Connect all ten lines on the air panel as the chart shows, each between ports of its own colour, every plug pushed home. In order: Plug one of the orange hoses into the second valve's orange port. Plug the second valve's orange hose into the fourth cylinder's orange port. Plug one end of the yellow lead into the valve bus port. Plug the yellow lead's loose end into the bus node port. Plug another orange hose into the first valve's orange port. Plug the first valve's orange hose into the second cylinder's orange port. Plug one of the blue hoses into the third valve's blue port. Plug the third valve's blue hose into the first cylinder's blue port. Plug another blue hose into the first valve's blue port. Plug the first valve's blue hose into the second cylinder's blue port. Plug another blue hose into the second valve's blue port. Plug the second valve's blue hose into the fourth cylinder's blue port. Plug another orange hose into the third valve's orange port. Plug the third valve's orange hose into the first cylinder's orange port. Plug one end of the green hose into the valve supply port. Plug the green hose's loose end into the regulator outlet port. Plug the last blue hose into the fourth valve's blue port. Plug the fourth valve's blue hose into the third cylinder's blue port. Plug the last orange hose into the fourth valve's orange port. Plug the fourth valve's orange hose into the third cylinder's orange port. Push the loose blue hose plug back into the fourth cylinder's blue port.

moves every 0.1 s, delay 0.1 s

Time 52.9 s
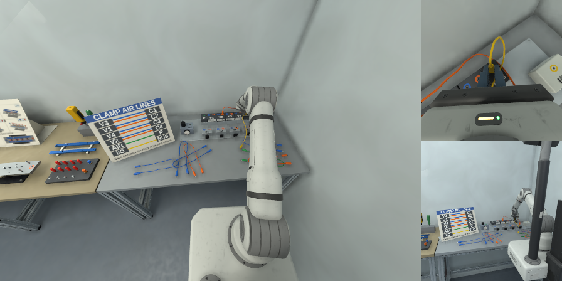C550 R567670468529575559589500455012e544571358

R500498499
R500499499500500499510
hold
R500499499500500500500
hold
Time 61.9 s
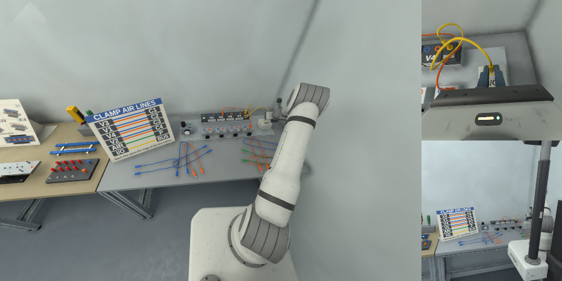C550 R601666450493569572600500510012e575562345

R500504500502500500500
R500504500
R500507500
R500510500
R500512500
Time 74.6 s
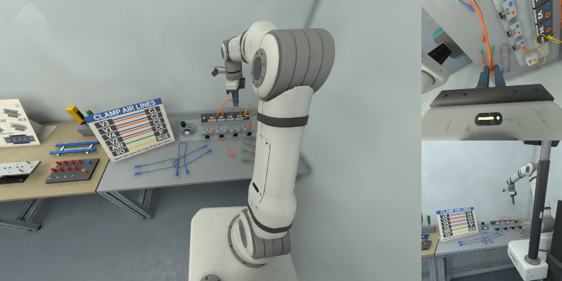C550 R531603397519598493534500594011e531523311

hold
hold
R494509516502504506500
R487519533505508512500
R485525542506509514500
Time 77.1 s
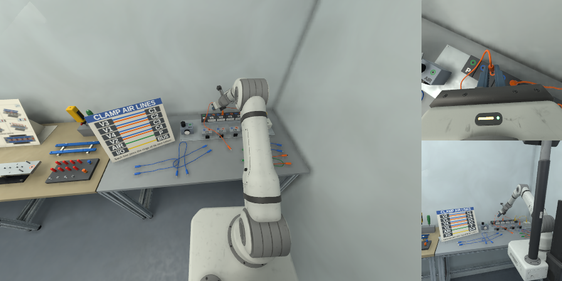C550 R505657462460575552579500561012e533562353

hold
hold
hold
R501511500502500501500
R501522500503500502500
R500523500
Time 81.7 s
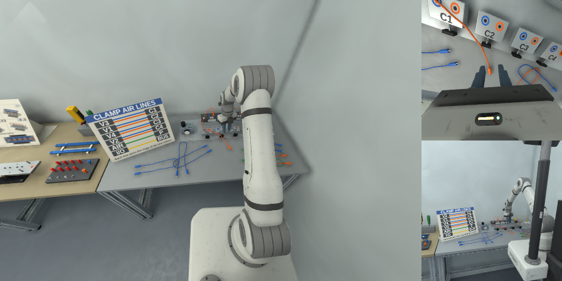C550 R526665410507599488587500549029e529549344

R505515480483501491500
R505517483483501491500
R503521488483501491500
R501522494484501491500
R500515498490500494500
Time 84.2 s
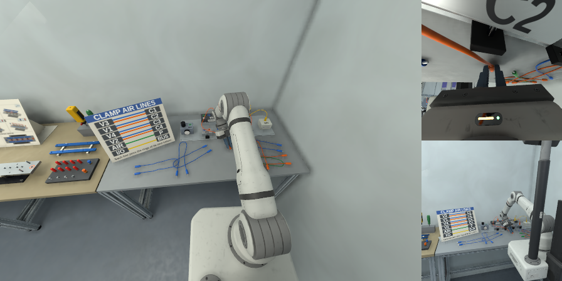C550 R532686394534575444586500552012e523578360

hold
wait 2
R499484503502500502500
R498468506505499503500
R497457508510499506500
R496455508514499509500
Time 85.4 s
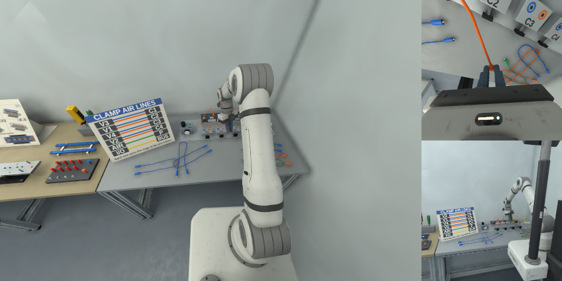C550 R529656401518594472584500554012e528547342

R497456515516499511500
R495458519516498511500
R494463523516498511500
R492478530516499511500
R491495534516499511500
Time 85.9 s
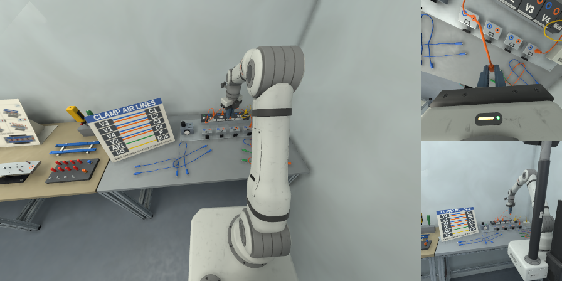C550 R527632413497600504582500557012e533533327

R491515533516498511500
R492529528516498511500
R493537522516498512500
R495539517516499512500
R498537512514499510500
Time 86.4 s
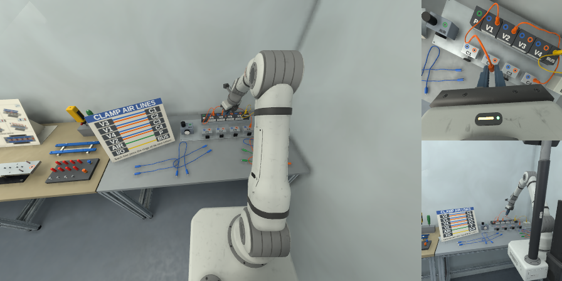C550 R522644427476592531580501560012e536536331

R500534507512499508500
R500530503510499507500
R501528502509499506500
R501527502507499505500
R500527502506500504500
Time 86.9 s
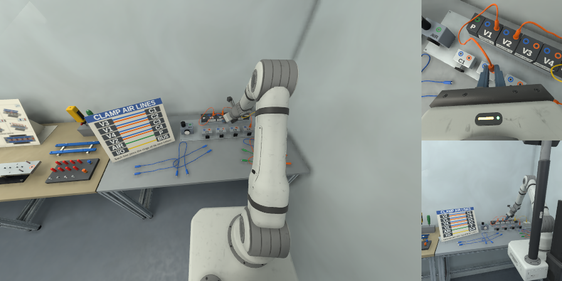C550 R522660431463580548579500561012e540543339

R500525502
R500521502
R500511501
hold
hold
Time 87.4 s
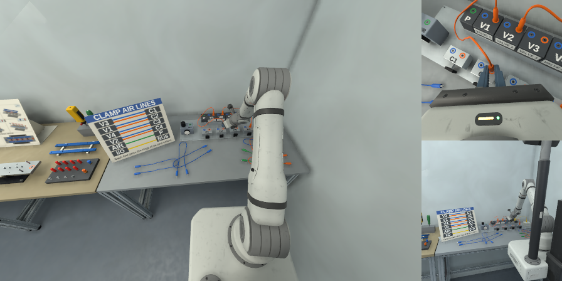C550 R522670431461577551579500561012e541551345

R500500500
hold
hold
R499501499502500502500
R499503500504500503500
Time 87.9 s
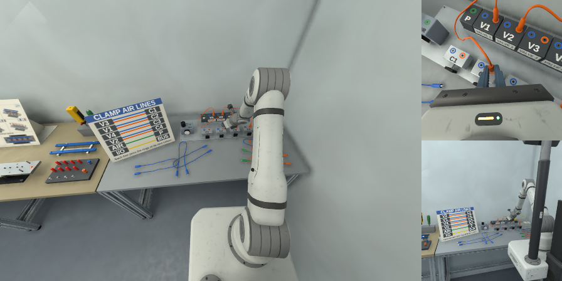C550 R522670432461577551579500561012e541551345

R499505500505500504500
R500504501504500503500
R500503501503500502500
R500503500
R500505499
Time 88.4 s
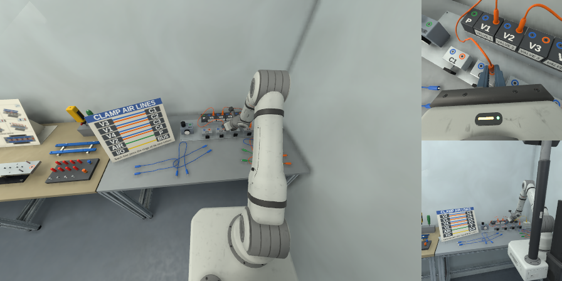C550 R522673432457571556579500561012e543553347

R500506499
R500508500
R500511500
R500512500
R499513500
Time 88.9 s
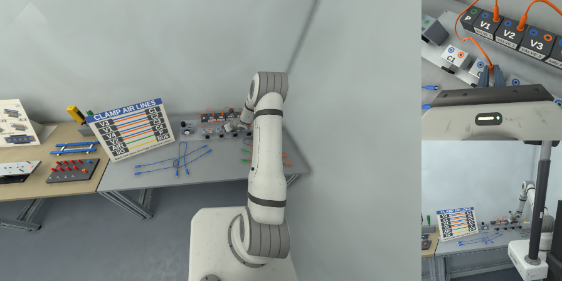C549 R522675432457570557579500561012e543555349

R499514500
hold
R500504500
R500499500
R500498500
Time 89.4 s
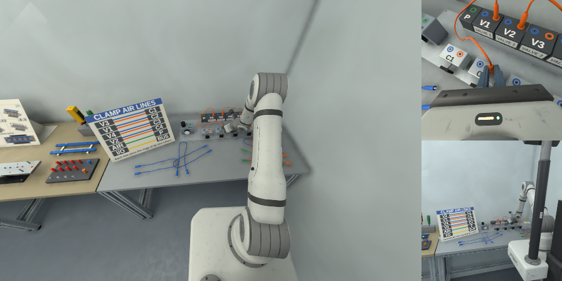C550 R522676432457570557579500561012e543556349

hold
hold
R500499500
R500500500500500500510
hold
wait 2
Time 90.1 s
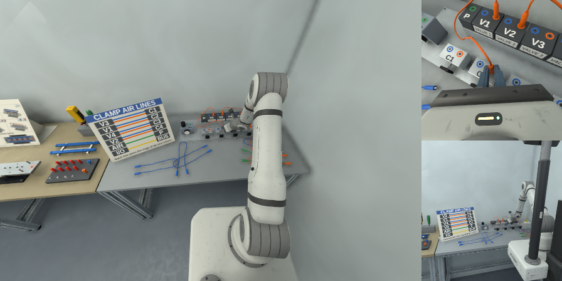C550 R522676432457571556579500561014e543555349

R501498498
R506488490
R512476482499500499508
R513471477494500496500
R510474477489501492500
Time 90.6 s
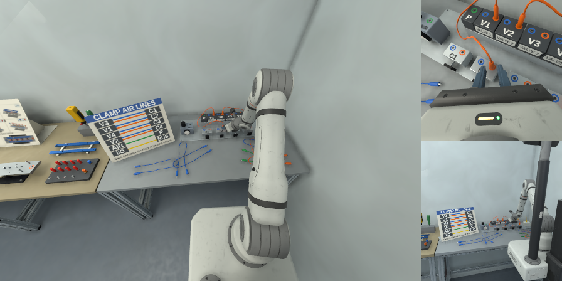C550 R524671428458572556579500561030e544550344

R503480477487502491500
R496485477487503491500
R490490478488503492500
R487493480489502492500
R484496480490502492500
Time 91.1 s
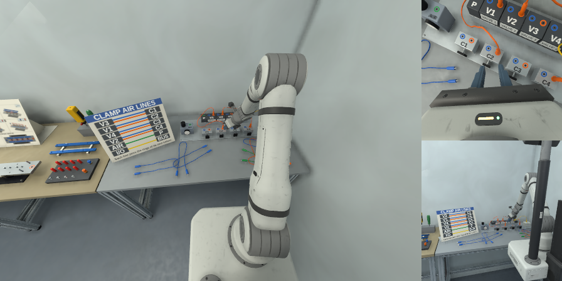C550 R525661416471587540582501558030e540538333

R481498480490503493500
R478499479488503493500
R475501477487504492500
R471502474485505491500
R467503472484505491500
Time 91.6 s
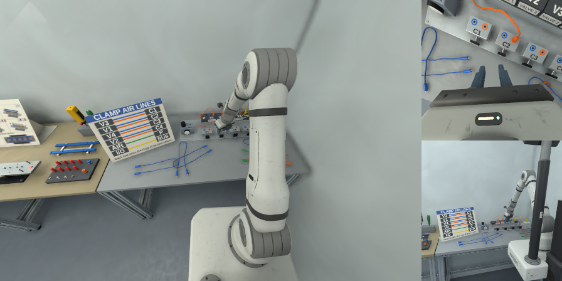C550 R514660405485596523584500554030e530534328

R465504471484506491500
R464505471484507491500
R461507470483507492500
R460507469483508493500
R458508468484509493500
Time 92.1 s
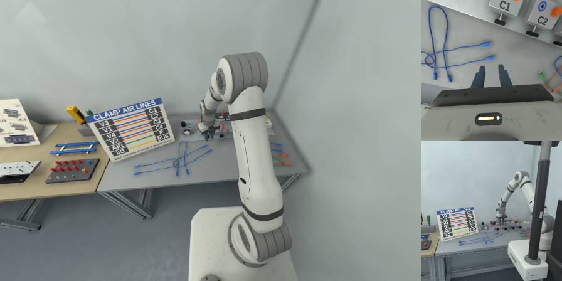C550 R496662390503600495590500544030e516538330

R457508467484509494500
R456509466484510495500
R455510465485511496500
R455510464486511497500
R455511465487512498500
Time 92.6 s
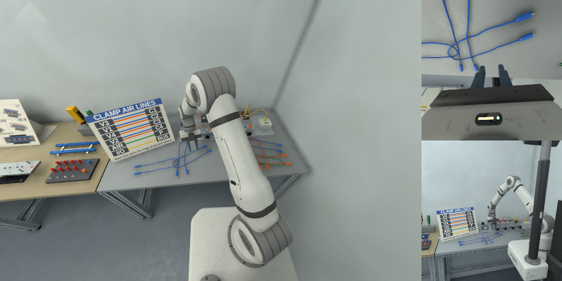C550 R473666372511593466596499527030e500547333

R457513467488513499500
R461515469490512500500
R472519477492511501500
R483522486494509501500
R493516495497506501500
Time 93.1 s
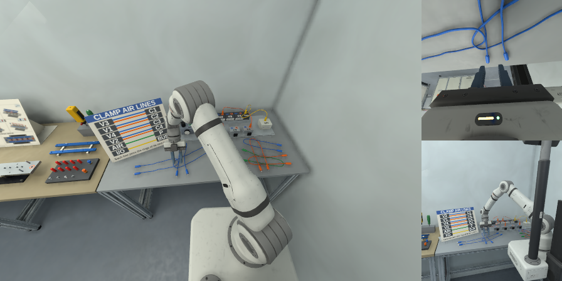C550 R453674355505584447600499507030e488557334

R497506499
hold
hold
R501503492493500500500
R502507484487500500500
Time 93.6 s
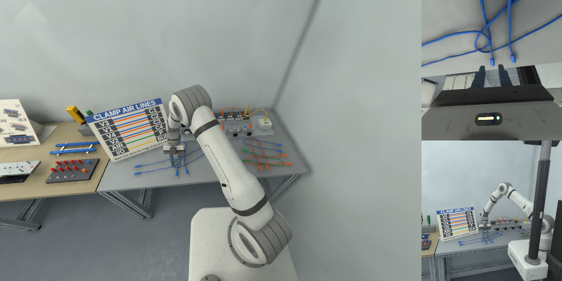C550 R450678354501583444600500502030e487560336

R502511483485500500500
R501511487487500500500
R501511492491500500500
R501511496494500500500
R500511498
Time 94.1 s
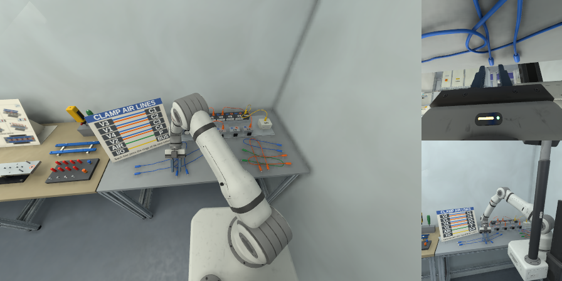C550 R451683347501569428600500502030e485570341

R500509500499500500500
R500505500
hold
hold
R500500500500500500470
hold
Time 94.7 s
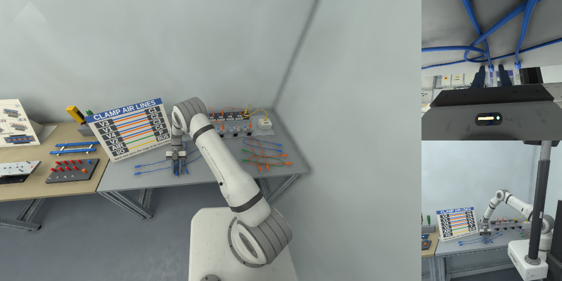C550 R451687347501567426600500502030e484574343

hold
hold
hold
hold
hold
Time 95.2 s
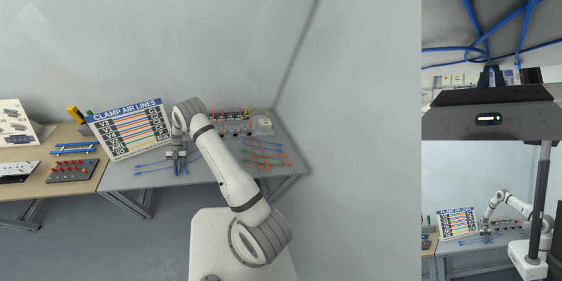C550 R451687347501567426600500502011e484574343

hold
hold
R500483499502499500500
R500466500504499500500
R501454501509497500500
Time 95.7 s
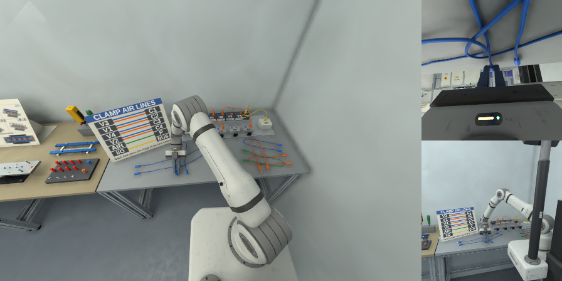C550 R451682346502568427600500503011e484572341

R503450502513495500500
R504446504514495501500
R506445505514495501500
R507446507514494501500
R508446508513494501500
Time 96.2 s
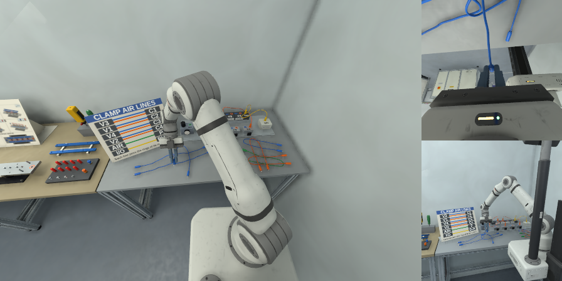C550 R453655349506583445599500511011e491547327

R509446508512494501500
R509445509512495502500
R509445509512495502500
R509446508511494502500
R509446508510494502500
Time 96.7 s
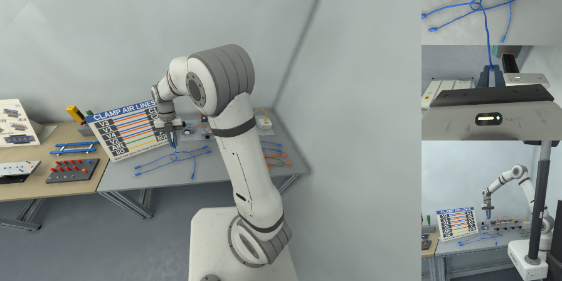C550 R457629353507593464598500520011e504529310

R510446509510494502500
R511445509509495502500
R512446507508495502500
R513446507508494502500
R514446506508494502500
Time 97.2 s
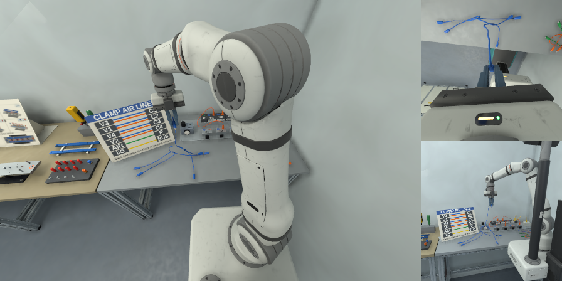C550 R463597358505598483595500531011e515520296

R515446504507495502500
R517447503506495502500
R520448501505494502500
R523449498505494502500
R528453495505494502500
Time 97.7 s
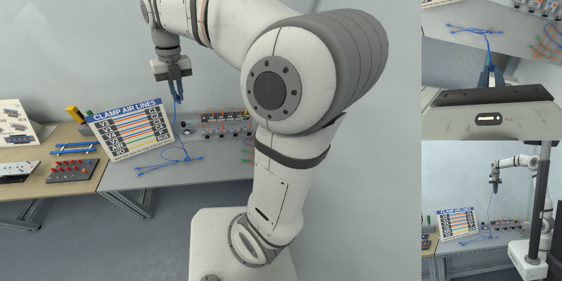C550 R472569360502600495591500541011e523516286

R534457492504495501500
R541465490503495501500
R546473490502494501500
R550482489502494501500
R553491488502495500500
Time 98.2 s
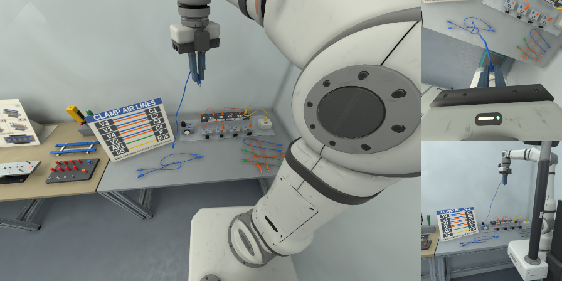C550 R493550355498600501586501550011e533514274

R554500488501495499500
R554508488500494499500
R550520490499494499500
R546530491499495498500
R538539492499495498500
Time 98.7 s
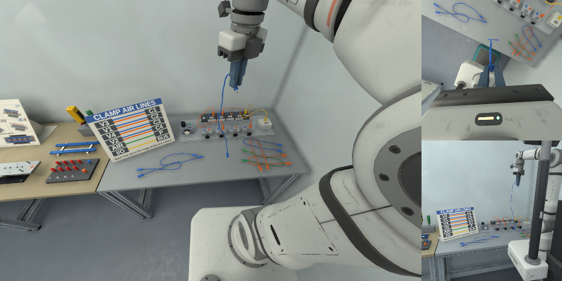C550 R520554349498600502581501559011e538514259

R530546495499494498500
R524551502498494497500
R519551511497494497500
R513547524497494497500
R508542534497495497500
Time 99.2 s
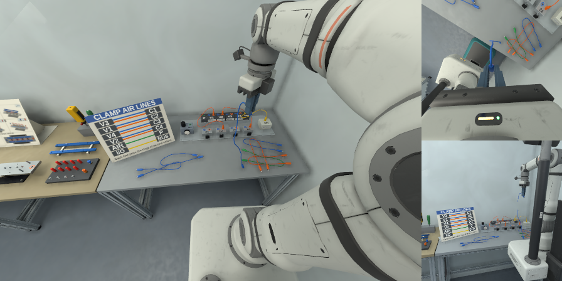C550 R534579351501600498574501567011e537514257

R503535542497495496500
R500529547496495496500
R498525550496494495500
R497524551496494495500
R496522550496494494500
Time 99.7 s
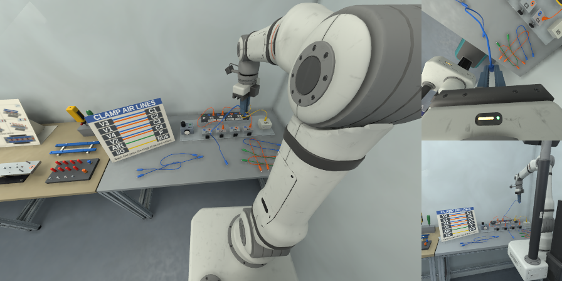C550 R535596374509599491567501574011e536515285

R496520546496495494500
R497513529
R499504511
R500498500501500500500
hold
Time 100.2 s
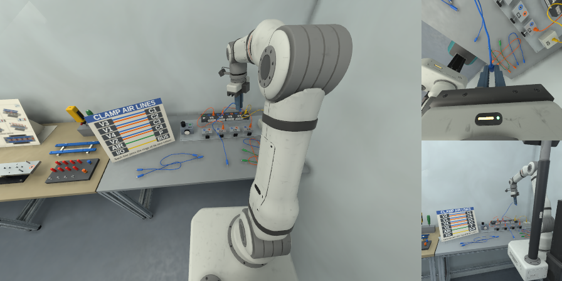C550 R534603389516598487563500578011e533522307

hold
hold
hold
hold
hold
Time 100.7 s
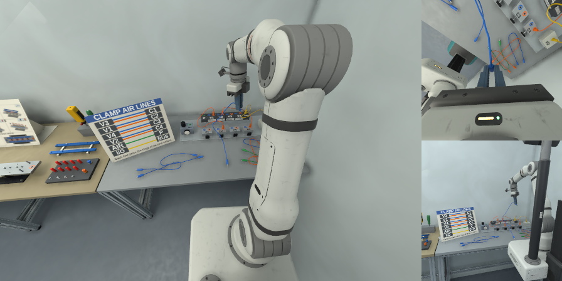C550 R534603389516598487563500578011e533522307

hold
hold
hold
hold
hold
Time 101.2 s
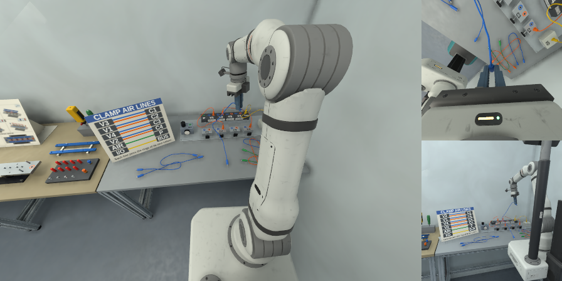C550 R534603389516598487563500578011e533522307

hold
hold
hold
hold
hold
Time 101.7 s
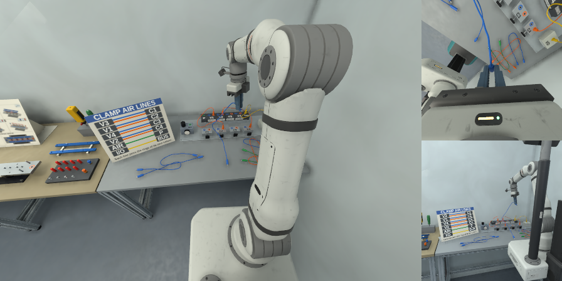C550 R534603389516598487563500578011e533522307

hold
R500501503501500501500
R499510521505503506500
R499521541509506510500
R499527552511508513500
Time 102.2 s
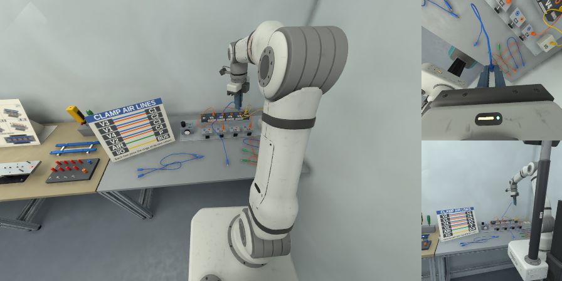C549 R534605395511599491565500576011e534522309

R498527554513508513500
R498526552514508513500
R499527552514508512500
R499528553514508512500
R498528553515508512500
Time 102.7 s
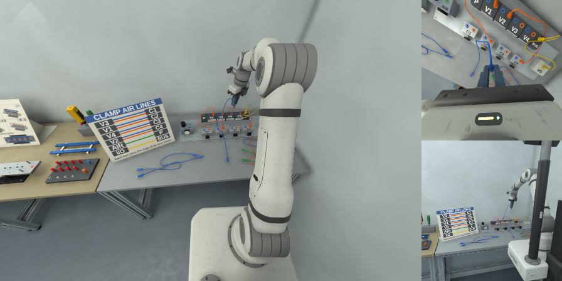C550 R533620423488598513575500566011e537531325

R498528552515508511500
R498529551515508510500
R498531550516508510500
R498532548516507510500
R499533542515507509500
